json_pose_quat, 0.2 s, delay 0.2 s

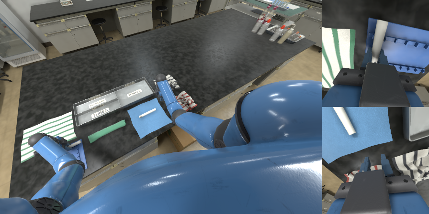R 612 -228 855, 0 -1 -100, 100 -1 0, 34. L 475 546 805, 1 0 -100, -99 -16 -1, 22. Base. Head -21 59. Camera 94 -24 1625, 48 -19 -86, -36 -93 0
{"right": {"position": [0.612, -0.228, 0.855], "rotation": [0.003, 0.712, 0.702, -0.001], "gripper": 0.034}, "left": {"position": [0.475, 0.546, 0.805], "rotation": [0.003, -0.762, 0.647, -0.001], "gripper": 0.022}, "base": [0.000, 0.000, 0.000], "head": [-0.372, 1.030]}

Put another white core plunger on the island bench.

{"left": {"position": [0.476, 0.545, 0.827], "gripper": 0.016}, "base": [0.000, 0.000, -0.001]}
